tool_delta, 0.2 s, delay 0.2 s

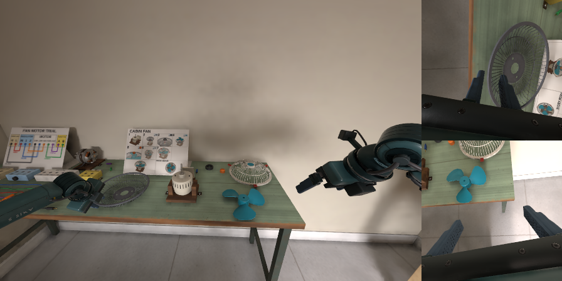R 309 267 332, -6 83 55, 99 0 10, 110. L -474 457 477, -19 83 53, 19 -50 85, 27. Base. Head 7 21. Camera 542, 0 36 93, 100 0 0

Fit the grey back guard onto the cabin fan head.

R500500500 L510496549499501500500
